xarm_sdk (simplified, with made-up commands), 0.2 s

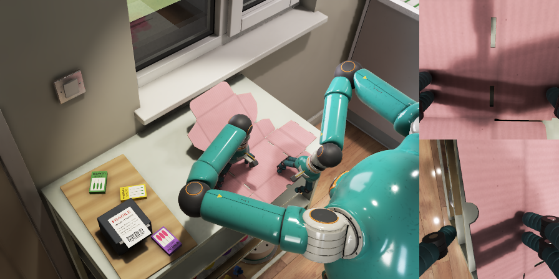R 351 -33 7, 43 5 -90, 90 0 43, 70, tips 0 -44 145, 12 43 147, -12 43 146. L 487 98 17, 1 -1 -100, -1 100 -1, 122, tips 0 71 145, 12 -68 146, -12 -68 146. Base. Camera -142 800 1242, 49 -45 -75, -66 -75 2
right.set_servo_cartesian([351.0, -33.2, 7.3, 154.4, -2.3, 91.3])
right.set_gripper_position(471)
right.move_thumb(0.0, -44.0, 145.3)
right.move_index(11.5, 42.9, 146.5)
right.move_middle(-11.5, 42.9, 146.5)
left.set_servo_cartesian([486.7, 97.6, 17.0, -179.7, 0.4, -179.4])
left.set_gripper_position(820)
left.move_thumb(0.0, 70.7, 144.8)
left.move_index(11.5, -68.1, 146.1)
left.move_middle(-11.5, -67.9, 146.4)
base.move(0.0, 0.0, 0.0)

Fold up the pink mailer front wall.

right.set_servo_cartesian([373.1, -35.1, 10.0, 149.3, -0.8, 92.7])
right.set_gripper_position(473)
right.move_thumb(0.0, -43.8, 145.2)
right.move_index(11.5, 43.2, 146.5)
right.move_middle(-11.5, 43.1, 146.5)
left.set_servo_cartesian([485.9, 100.7, 0.1, -181.0, -0.3, -179.1])
left.set_gripper_position(717)
left.move_thumb(0.0, 68.5, 145.9)
left.move_index(11.5, -64.5, 148.1)
left.move_middle(-11.5, -64.9, 148.1)
